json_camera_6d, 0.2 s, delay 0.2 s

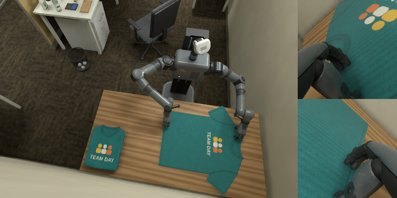R 168 204 1591, 0 41 91, -16 90 -41, 62, tips 17 7 124, 27 86 125, 6 86 125, -16 87 121. L 771 297 1555, -1 42 91, 17 -89 41, 62, tips 17 -7 124, 27 -86 125, 6 -86 124, -16 -87 121. Base. Camera 1557, 0 -41 -91
{"right": {"position": [0.168, 0.204, 1.591], "rotation": [0.987, 0.148, -0.068, -0.163, 0.898, -0.408], "gripper": 0.062, "thumb": [0.017, 0.007, 0.124], "index": [0.027, 0.086, 0.125], "middle": [0.006, 0.086, 0.125], "ring": [-0.016, 0.087, 0.121]}, "left": {"position": [0.771, 0.297, 1.555], "rotation": [-0.985, -0.162, 0.067, 0.175, -0.894, 0.412], "gripper": 0.062, "thumb": [0.017, -0.007, 0.124], "index": [0.027, -0.086, 0.125], "middle": [0.006, -0.086, 0.124], "ring": [-0.016, -0.087, 0.121]}, "base": [0.000, 0.000, 0.000]}

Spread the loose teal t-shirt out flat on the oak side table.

{"right": {"position": [0.168, 0.206, 1.597], "rotation": [0.987, 0.148, -0.068, -0.163, 0.898, -0.408], "gripper": 0.062, "thumb": [0.017, 0.007, 0.124], "index": [0.027, 0.086, 0.125], "middle": [0.006, 0.086, 0.125], "ring": [-0.016, 0.087, 0.121]}, "left": {"position": [0.771, 0.299, 1.559], "rotation": [-0.985, -0.162, 0.066, 0.174, -0.895, 0.410], "gripper": 0.062, "thumb": [0.017, -0.007, 0.124], "index": [0.027, -0.086, 0.125], "middle": [0.006, -0.086, 0.125], "ring": [-0.016, -0.087, 0.121]}, "base": [0.000, 0.000, -0.001]}
